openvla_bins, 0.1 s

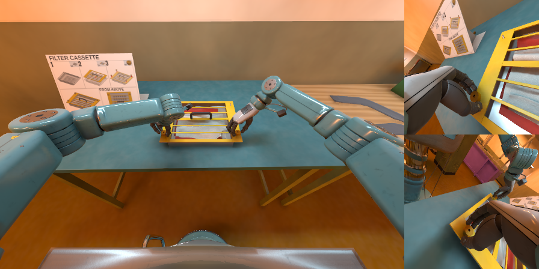R 163 -12 612, 0 65 76, -97 19 -17, 29, tips 15 25 124, 24 68 125, 6 69 125. L -175 -10 611, 0 64 77, 85 40 -34, 29, tips 15 -25 124, 23 -69 126, 6 -69 125. Base. Head 0 50. Camera 520, 0 -64 -77

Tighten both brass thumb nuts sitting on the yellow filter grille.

128 128 128 128 128 128 66 128 130 128 128 126 128 128 125 128 128 128 128 128 128 128 67 128 126 128 128 130 128 128 130 128 128 128 128 128 128
